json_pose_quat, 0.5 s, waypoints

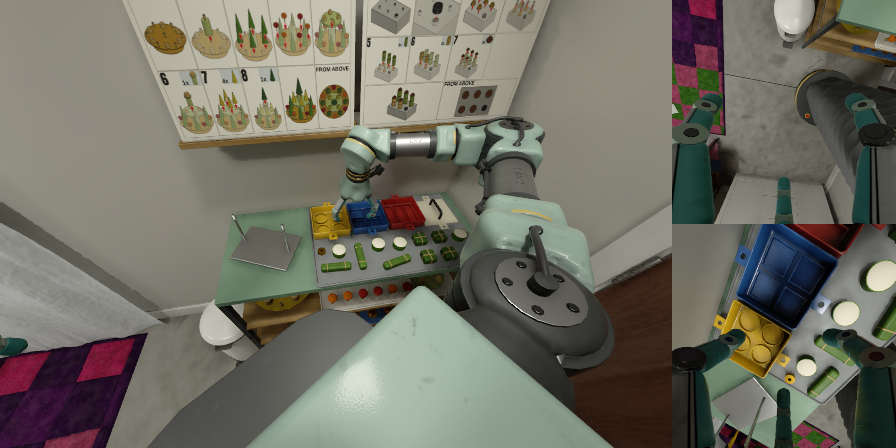R 444 -408 142, 15 -9 -98, -85 50 -18, 97, tips 0 -57 147, 49 28 147, -49 28 147. L 369 287 336, 0 0 -100, 19 -98 0, 142, tips 0 82 147, 71 -41 147, -71 -41 147. Base. Head -39 48. Camera 86 -50 633, 52 -42 -74, -63 -78 0
{"right": {"position": [0.444, -0.408, 0.142], "rotation": [0.045, -0.495, 0.864, -0.078], "gripper": 0.097, "thumb": [0.000, -0.057, 0.147], "index": [0.049, 0.028, 0.147], "middle": [-0.049, 0.028, 0.147]}, "left": {"position": [0.369, 0.287, 0.336], "rotation": [0.001, 0.996, 0.095, -0.001], "gripper": 0.142, "thumb": [0.000, 0.082, 0.147], "index": [0.071, -0.041, 0.147], "middle": [-0.071, -0.041, 0.147]}, "base": [0.000, 0.000, 0.000], "head": [-0.684, 0.837]}

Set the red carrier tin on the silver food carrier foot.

{"right": {"position": [0.371, -0.606, 0.096], "rotation": [0.066, -0.603, 0.779, -0.159], "gripper": 0.098, "index": [0.050, 0.028, 0.147], "middle": [-0.050, 0.028, 0.147]}, "left": {"position": [0.369, 0.287, 0.337]}}
